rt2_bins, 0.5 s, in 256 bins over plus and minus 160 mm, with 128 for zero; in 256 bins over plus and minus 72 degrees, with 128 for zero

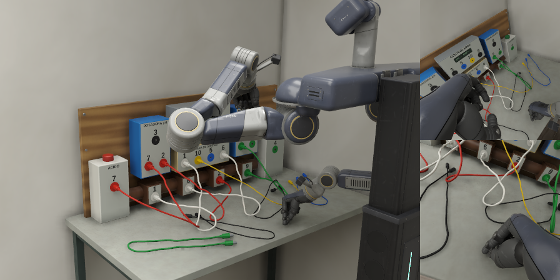R 334 -50 14, 3 34 -94, 100 -8 1, 0, tips 8 50 121, 19 45 123, 6 43 74, -10 41 66, -21 39 59. L 340 108 429, -11 -32 -94, -91 41 -3, 13, tips 17 -27 106, 17 -67 108, 6 -43 74, -10 -40 66, -21 -39 60. Base. Camera -814 1216 769, 76 -60 -26, -62 -78 1

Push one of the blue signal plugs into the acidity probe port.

0 124 157 130 128 128 128 255 127 133 125 130 123 126 128 128 128 128 128 128 128 128 128 128 128 128 128 128 128 221 128 128 128 128 128 128 128 128 128 128 128 128 128 128 128 128 128 128
